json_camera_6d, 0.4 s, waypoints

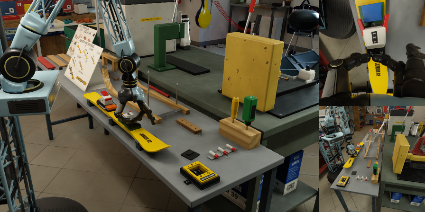R -126 73 1431, 0 92 40, 92 -16 35, 3, tips 0 -16 158, 30 101 174, 0 10 161, -30 95 176. Base. Camera 722, 0 -92 -40
{"arm": {"position": [-0.126, 0.073, 1.431], "rotation": [-0.385, -0.363, 0.848, 0.923, -0.155, 0.352], "gripper": 0.003, "thumb": [0.000, -0.016, 0.158], "index": [0.030, 0.101, 0.174], "middle": [0.000, 0.010, 0.161], "ring": [-0.030, 0.095, 0.176]}, "base": [0.000, 0.000, 0.000]}

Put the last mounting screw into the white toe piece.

{"arm": {"position": [-0.126, 0.079, 1.433], "rotation": [-0.385, -0.364, 0.848, 0.923, -0.155, 0.352], "gripper": 0.000, "thumb": [0.000, -0.010, 0.155], "index": [0.030, 0.101, 0.174], "middle": [0.000, 0.002, 0.155], "ring": [-0.030, 0.095, 0.176]}, "base": [0.000, 0.000, 0.000]}
